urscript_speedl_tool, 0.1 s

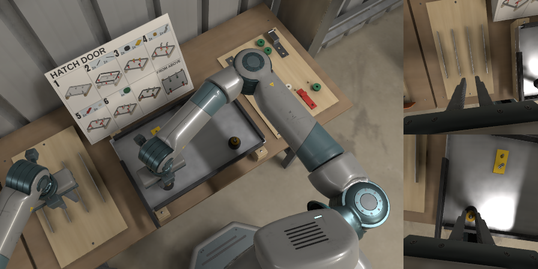R -111 1088 279, 0 100 0, 84 0 54, 25. L -385 1033 206, 0 100 0, 84 0 54, 26. Base. Camera 1169, 0 93 37, 100 0 0

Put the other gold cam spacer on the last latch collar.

speedl(in_tool([0.000, 0.000, 0.000, 0.00, 0.00, 0.00]), a=5) # right
rq_move(255) # right
speedl(in_tool([0.000, 0.000, 0.000, 0.00, 0.00, 0.00]), a=5) # left
rq_move(204) # left
set_base([0.000, 0.000, 0.00])
